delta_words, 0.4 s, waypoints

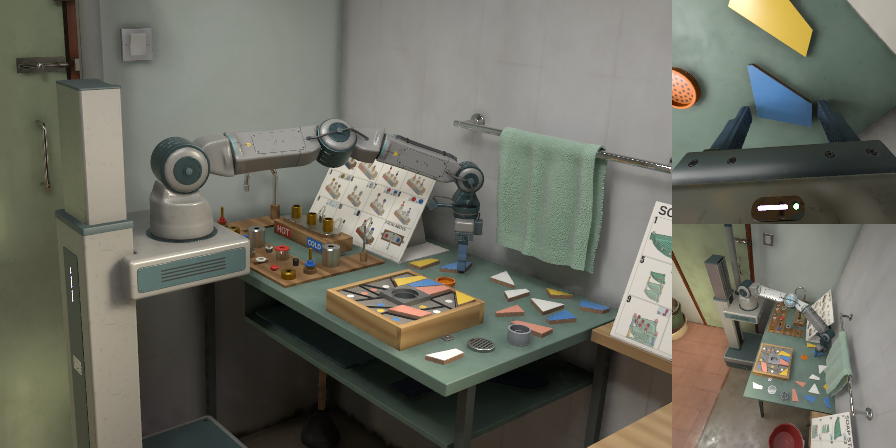R 350 694 1960, 0 100 -1, 18 1 98, 79. Base. Camera 717, 1 29 96, 100 -3 0

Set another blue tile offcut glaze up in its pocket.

R down 4 tipaway 0 close 3 B500500500
